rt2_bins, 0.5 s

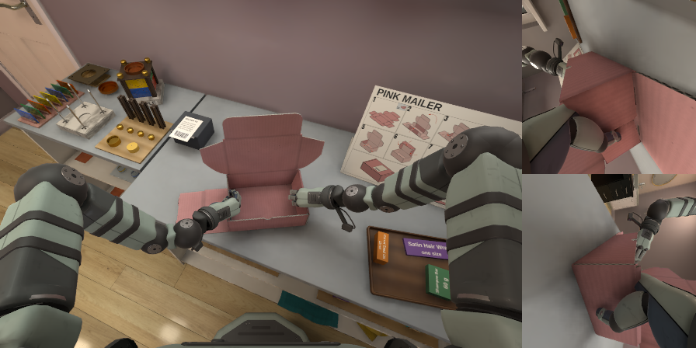R 510 -127 33, 55 10 -83, -7 99 7, 13, tips 12 30 103, 20 56 106, 3 55 105, -10 55 102. L 505 97 47, 85 9 -52, -11 99 -2, 0, tips 12 -34 104, 17 -43 106, 1 -44 105, -11 -44 103. Base. Head 0 54. Camera 125 0 710, 58 0 -81, 0 -100 0

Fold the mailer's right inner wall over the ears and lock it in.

0 128 128 121 129 106 128 254 128 130 126 128 128 128 128 128 128 128 128 128 128 128 128 128 128 128 255 128 128 128 128 128 128 128 128 128 128 128 128 128 128 128 128 128
